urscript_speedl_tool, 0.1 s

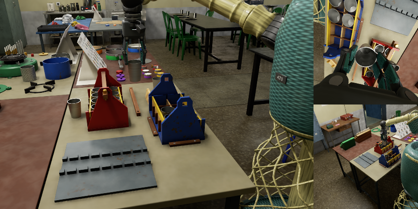R -92 252 1013, -1 100 1, -98 -1 -19, 54. Base. Camera 1337, -1 41 91, 100 1 0

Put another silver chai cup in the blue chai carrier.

speedl(in_tool([0.038, -0.248, 0.100, 0.00, 0.00, 0.00]), a=5)
rq_move(145)
set_base([0.000, 0.000, 0.00])
